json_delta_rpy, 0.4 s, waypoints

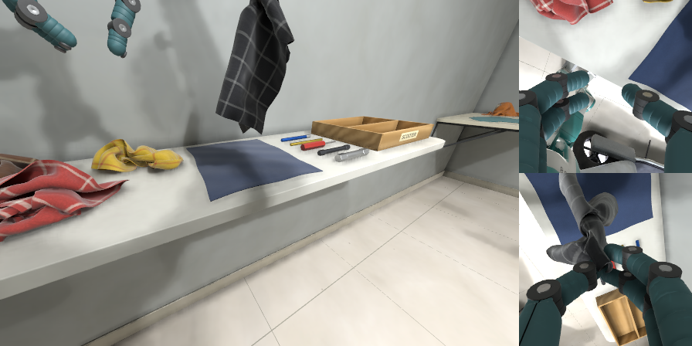R 590 -140 351, 22 -3 -98, 98 -1 22, 0, tips 0 -6 146, 12 6 149, -12 2 146. L 468 96 225, 0 -1 -100, 64 -77 1, 30, tips 0 24 146, 12 -23 146, -12 -23 146. Base. Head -15 25. Camera 190 -24 169, 88 -23 -42, -26 -97 0

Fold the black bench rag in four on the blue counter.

{"right": {"position": {"x": -38.0, "y": -1.3, "z": 22.8}, "rotation": {"roll": 0.6, "pitch": -2.7, "yaw": 0.9}, "thumb": {"thumb_x": 0.0, "thumb_y": 30.5, "thumb_z": -20.0}, "index": {"index_x": 0.0, "index_y": -29.0, "index_z": -15.9}, "middle": {"middle_x": 0.0, "middle_y": -21.2, "middle_z": -12.7}}, "left": {"position": {"x": 0.2, "y": 0.2, "z": 0.1}, "index": {"index_x": 0.0, "index_y": -0.1, "index_z": -0.1}, "middle": {"middle_x": 0.0, "middle_y": -0.1, "middle_z": -0.1}}, "head": {"pan": -0.1, "tilt": 0.0}}
